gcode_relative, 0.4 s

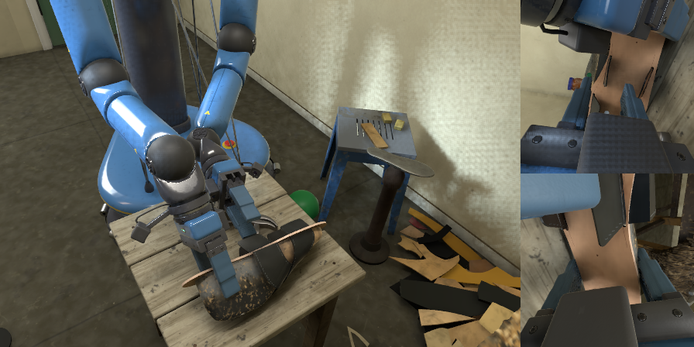R 656 -192 487, 62 2 -79, 79 3 62, 73. L 600 -100 526, 99 -9 -12, -12 -8 -99, 40. Camera 985 -344 1052, -62 42 -66, 55 84 3

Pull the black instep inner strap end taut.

T1 G91 G1 X0.0 Y0.0 Z0.0 A0.0 B0.0 C0.0 S62.7
T2 G91 G1 X5.3 Y-0.8 Z-0.6 A0.0 B0.3 C0.2 S26.3
